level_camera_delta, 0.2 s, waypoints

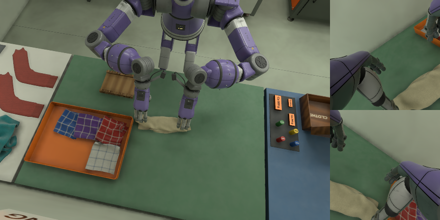R -71 799 325, 3 100 0, -17 1 -98, 86, tips 15 -3 125, 21 97 125, 4 98 125, -13 98 121. L 91 799 296, -3 100 2, 17 -1 98, 86, tips 15 4 125, 21 -97 125, 4 -97 126, -12 -98 122. Base. Camera 971, 2 93 38, 100 -2 0

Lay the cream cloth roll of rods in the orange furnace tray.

R501518499500498500499t500500500i500500500m500500500r500500500 L502518501500498500499t500500500i500500500m500500500r500500500
